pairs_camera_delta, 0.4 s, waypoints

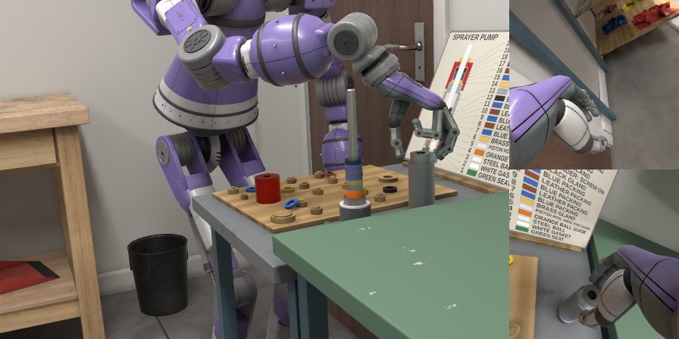R 277 -31 1111, 7 97 22, 98 -3 -19, 49, tips 15 15 125, 24 78 125, 6 79 125, -10 40 66. L 318 271 1807, 7 97 22, -61 -13 78, 34, tips 15 -22 124, 21 -72 125, 4 -71 126, -12 -72 122. Base. Camera 1121, -7 -97 -22

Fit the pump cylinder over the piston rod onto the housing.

R: position x=-1 y=+2 z=+0 grip=-7 thumb thumb_x=+0 thumb_y=+6 thumb_z=+0 index index_x=+0 index_y=-5 index_z=+0 middle middle_x=+0 middle_y=-5 middle_z=+0 ring ring_x=+0 ring_y=-1 ring_z=+0 | L: grip=+1 thumb thumb_x=+0 thumb_y=+0 thumb_z=+0 index index_x=+0 index_y=+1 index_z=+0 middle middle_x=+0 middle_y=+0 middle_z=+0 ring ring_x=+0 ring_y=+0 ring_z=+0 | base forward=+0 left=+0 turn_left=+0.0
